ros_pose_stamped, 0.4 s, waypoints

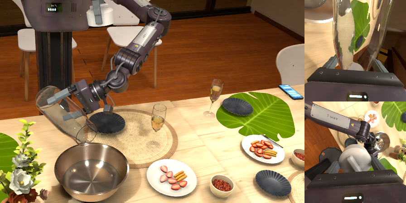R 469 59 434, 19 15 -97, 91 -39 12, 84. L 582 -94 168, -6 -88 -47, 15 -47 87, 94. Camera 1493 -249 813, -75 39 -54, 39 91 13
right_pose: {position: {x: 0.4695, y: 0.0594, z: 0.4340}, orientation: {x: -0.825, y: -0.552, z: -0.122, w: 0.007}}
right_gripper: {position: 0.0844}
left_pose: {position: {x: 0.5817, y: -0.0942, z: 0.1678}, orientation: {x: 0.856, y: 0.051, z: -0.064, w: 0.511}}
left_gripper: {position: 0.0943}

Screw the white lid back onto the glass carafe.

right_pose: {position: {x: 0.4691, y: 0.0593, z: 0.4342}, orientation: {x: -0.825, y: -0.552, z: -0.122, w: 0.006}}
right_gripper: {position: 0.0700}
left_pose: {position: {x: 0.5815, y: -0.0938, z: 0.1691}, orientation: {x: 0.855, y: 0.050, z: -0.063, w: 0.512}}
left_gripper: {position: 0.0800}
